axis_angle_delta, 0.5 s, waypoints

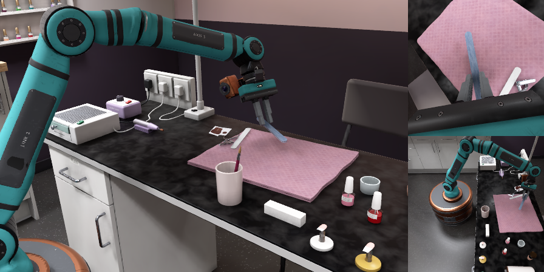R 860 251 85, 19 -43 -88, -96 -29 -7, 16. Camera 635 -939 529, 2 93 -38, 100 -4 -5

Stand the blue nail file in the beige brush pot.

position: -3.9 -8.3 5.6; rotation: 0.77 -0.20 -0.61 36.2; gripper: 0.0
